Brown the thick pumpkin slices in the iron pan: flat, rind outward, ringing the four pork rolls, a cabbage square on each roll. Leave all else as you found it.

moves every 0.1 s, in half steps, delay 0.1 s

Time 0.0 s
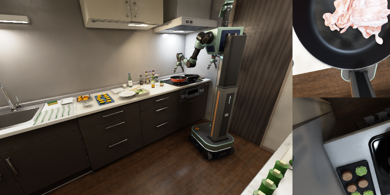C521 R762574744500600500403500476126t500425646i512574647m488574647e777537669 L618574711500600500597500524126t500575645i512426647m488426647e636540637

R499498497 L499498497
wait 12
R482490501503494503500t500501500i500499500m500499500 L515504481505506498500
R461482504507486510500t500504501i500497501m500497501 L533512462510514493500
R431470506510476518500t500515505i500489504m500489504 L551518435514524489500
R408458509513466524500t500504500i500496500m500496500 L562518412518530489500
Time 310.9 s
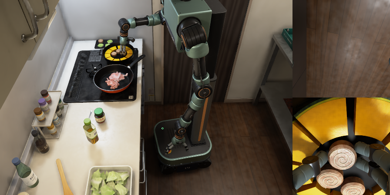C545 R442786651487599502491501400036t500473646i512526647m488526646e524731677 L533878487492599489599510513126t500575645i512426647m488426647e564746504

Ri500502500m500501500
Rm500499500
Rt500498500
hold
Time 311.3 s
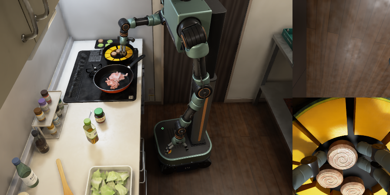C545 R442786651487599502491501400040t500472646i512529647m488528646e524731677 L533878487492599489599510513126t500575645i512426647m488426647e564746504

hold
hold
Rt500498500
hold
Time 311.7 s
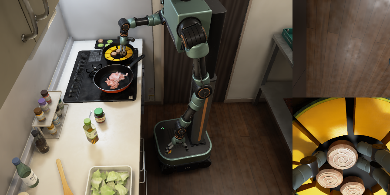C545 R441786651487599502491501400040t500471646i512529647m488528646e524731677 L533878487492599489599510513126t500575645i512426647m488426647e564746504

R502492500
R502482500
R502466500500500502500
R502452498498502500500i500501500m500501500
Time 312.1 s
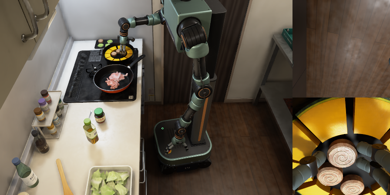C545 R442784651487599502491501400041t500470645i512529647m488528646e523730678 L533878487492599489599510513126t500575645i512426647m488426647e564746504

R500446498497518494500t500499500
R498442498495538488500m500502500
R498446498495556487500
R500452500495562487500
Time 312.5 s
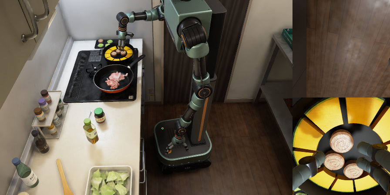C545 R441773651491600501476499403043t500469645i512529647m488528646e518725683 L533878487492599489599510513126t500575645i512426647m488426647e564746504

R502462500497552490500
R502476500499534494500
R504488500500518496500
R502494500
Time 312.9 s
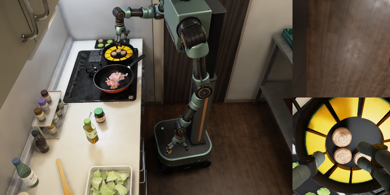C545 R441765651499600501442500418043t500469645i512529647m488529647e512723683 L533878487492599489599510513126t500575645i512426647m488426647e564746504

hold
hold
hold
hold
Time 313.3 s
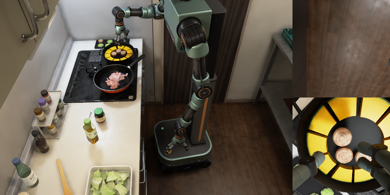C545 R441764651500600500440500420043t500469645i512529647m488529647e512723683 L533878487492599489599510513126t500575645i512426647m488426647e564746504

B498495508
B495487522
B491477537
B488469551
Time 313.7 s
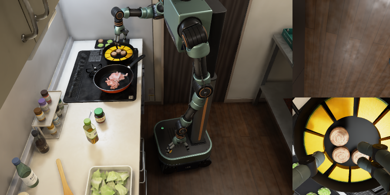C545 R439764649500600501443501418043t500469645i512529647m488529647e509723684 L536879489492599489598509516126t500575645i512426647m488426647e567746507

B487463560
B486460565
B486459566
B487461564
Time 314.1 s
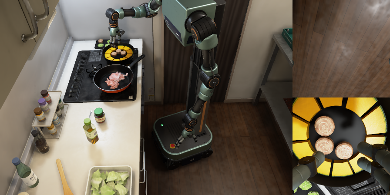C545 R430764645500600501458500409043t500469645i512529647m488529647e492723691 L553878504494599488594510533126t500575645i512426647m488426647e580746527

B488466557
B491473545
B494482531
B497491515
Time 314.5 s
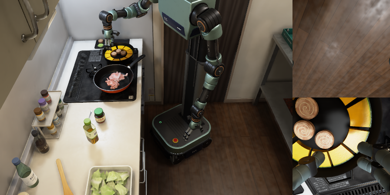C545 R421765639500600500475500403043t500469645i512529647m488529647e474723694 L567878521496599486587510548126t500575645i512426647m488426647e590746548

hold
hold
hold
hold
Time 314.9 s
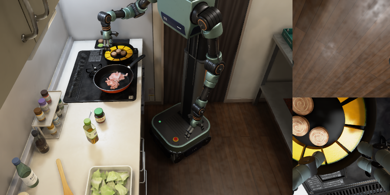C545 R420764637500600500477500403043t500469645i512529647m488529647e472723694 L569878523497599487586510551126t500575645i512426647m488426647e591746551

hold
hold
hold
L502500498
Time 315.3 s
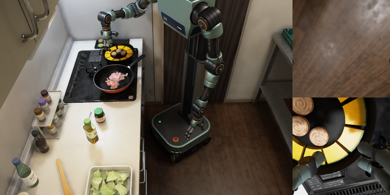C545 R419764637500600500477500403043t500469645i512529647m488529647e472723694 L568878523497599487586510551126t500575645i512426647m488426647e591746551

R498498502500502500500
R486502518502510498500
R468508540504522496500
R447512568504536496500
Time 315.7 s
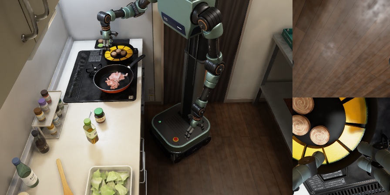C545 R418765639501600501474501403043t500469645i512529647m488529647e471722695 L569878523497599487586510551126t500575645i512426647m488426647e591746551

R431510588504546496500
R424504601506554497500
R427498604504558500500
R431492610504562502500
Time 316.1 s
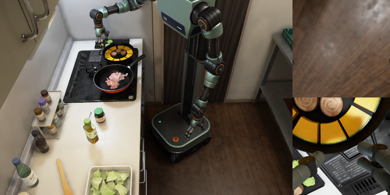C545 R404767656505600503444506417043t500469645i512529647m488529647e465712701 L569878523497599487586510551126t500575645i512426647m488426647e591746551

R438488613504562502500
R444488617502564504500
R454492620504568504500
R469506622506568503500
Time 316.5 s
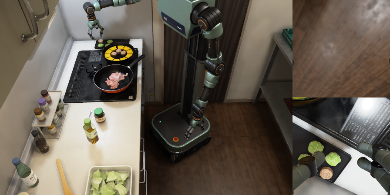C545 R389766681506600502412507452043t500469645i512529647m488530647e461702704 L569878523497599487586510551126t500575645i512426647m488426647e591746551

R484528614507560505500
R500558593513546509500
R511578567517530510500
R515568531515512508500
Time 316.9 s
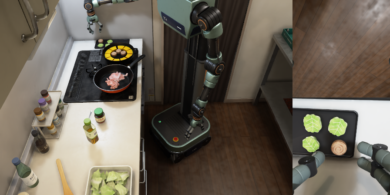C545 R384773706504600505400504497043t500469645i512529647m488530647e460701705 L568878523497599487586510551126t500575645i512426647m488426647e591746551

R515548508511502507500
R508520499
R504504498502498502500
hold
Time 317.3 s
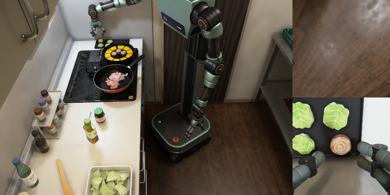C545 R386784711500599513400500502043t500469645i512529647m488530647e463705704 L569878523497599487586510551126t500575645i512426647m488426647e591746551

R504498500
hold
hold
hold
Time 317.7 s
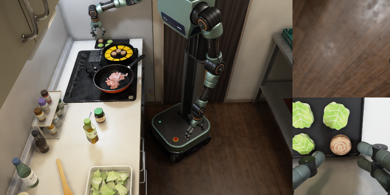C545 R386784711500599513400500502043t500469645i512529647m488530647e463705704 L568878523497599487586510551126t500575645i512426647m488426647e591746551

hold
R502496498
R502496496
hold
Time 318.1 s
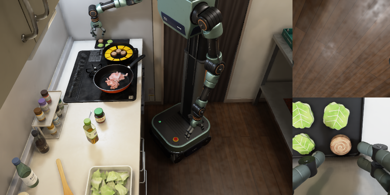C545 R386784711500599513400500502043t500469645i512529647m488530647e463705705 L569878523497599487586510551126t500575645i512426647m488426647e591746551

hold
hold
hold
hold
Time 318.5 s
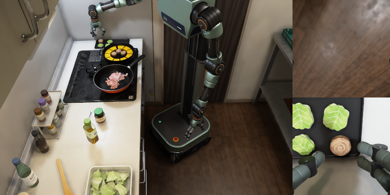C545 R386784710500599513400500502043t500469645i512529647m488530647e463705704 L569878523497599487586510551126t500575645i512426647m488426647e591746551

R505516508502500500500
R506534517
R504544520502500500500
R504546518
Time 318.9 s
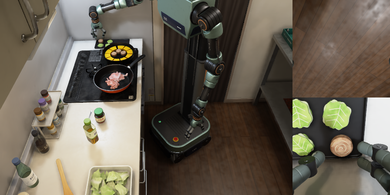C545 R387788712500599514400500502043t500469645i512529647m488530647e463707702 L569878523497599487586510551126t500575645i512426647m488426647e591746551

R505540510
R504530502
R502518500
R502508500
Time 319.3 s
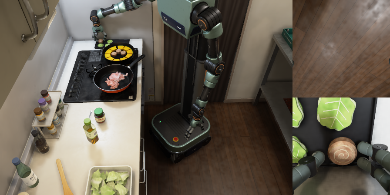C545 R387797715500599514400500501043t500469645i512529647m488530647e462712697 L569878523497599487586509551126t500575645i512426647m488426647e591746551

hold
hold
R502498498
hold
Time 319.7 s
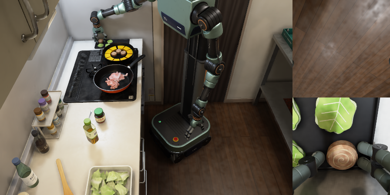C545 R387799715500599515400500501043t500469645i512529647m488530647e461713696 L569878523497599487586510551126t500575645i512426647m488426647e591746551

hold
hold
hold
Rt500505500i500494500m500495500
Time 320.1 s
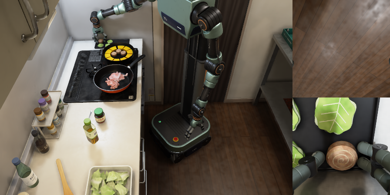C545 R387799715500599515400500502043t500469645i512529647m488530647e461713695 L569878523497599487586510551126t500575645i512426647m488426647e591746551

hold
Rt500505500i500494500m500495500
Rt500501500i500499500m500499500
Rt500504499i500497499m500498499
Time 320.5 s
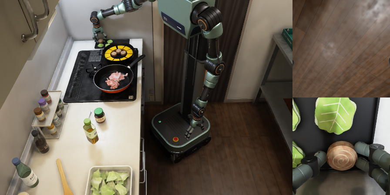C545 R387799715500599515400500501037t500472646i512525647m488526647e461713696 L569878523497599487586510551126t500575645i512426647m488426647e591746551

hold
Ri500496499m500497499
Rt500504499i500497499
hold
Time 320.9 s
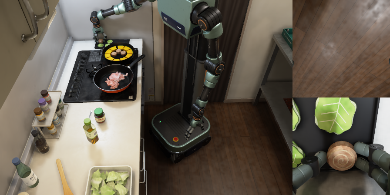C545 R387799715500599515400500501035t500473645i512525647m488526646e461713696 L569878523497599487586510551126t500575645i512426647m488426647e591746551

R502496500
R502490498
R502480498
R502468500
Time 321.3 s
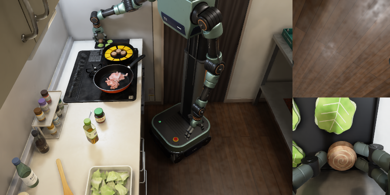C545 R387798715500599515400500502034t500473645i512524647m488525646e461713696 L569878523497599487586510551126t500575645i512426647m488426647e591746551

R500452500500502500500
R487428491496506498500
R476408480494510497500
R472394461491508495500
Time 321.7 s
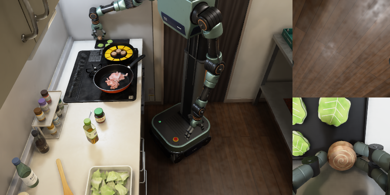C545 R386788714501599513400500504034t500474645i512524647m488525646e461708700 L569878523497599487586510551126t500575645i512426647m488426647e591746551

R477394438489504493500
R487402417489494495500
R500418403492486497500
R513432392492480497500
